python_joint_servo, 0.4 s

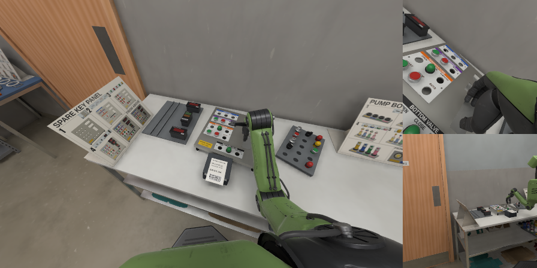R joints 22 15 116 -106 19, 527 -268 131, -4 -5 -100, 93 -37 -2, 32, tips 15 23 125, 24 70 126, 6 71 126, -10 40 66. Torso joints 751. Base. Camera 128 -9 642, 64 -7 -76, -10 -99 0
arm.servo_j([0.384, 0.269, 2.027, -1.844, 0.325])
arm.gripper.move(0.032)
arm.move_thumb(0.015, 0.023, 0.125)
arm.move_index(0.024, 0.070, 0.126)
arm.move_middle(0.006, 0.071, 0.126)
arm.move_ring(-0.010, 0.040, 0.066)
torso.move(0.751)
base.move(0.000, 0.000, 0.000)

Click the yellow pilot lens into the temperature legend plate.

arm.servo_j([0.448, 0.444, 1.802, -1.788, 0.526])
arm.gripper.move(0.035)
arm.move_thumb(0.015, 0.022, 0.125)
arm.move_index(0.024, 0.072, 0.125)
arm.move_middle(0.006, 0.072, 0.126)
